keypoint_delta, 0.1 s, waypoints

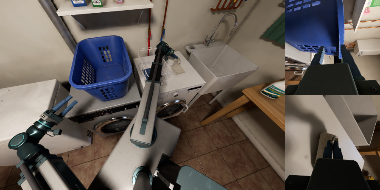R 344 598 861, 76 62 20, 62 -60 -50, 3. L -392 458 273, 46 4 89, 1 -100 3, 40. Camera 691, 0 83 56, 100 0 0

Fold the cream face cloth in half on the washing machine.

R489509518476526489488518500 L500499500501501499501501499
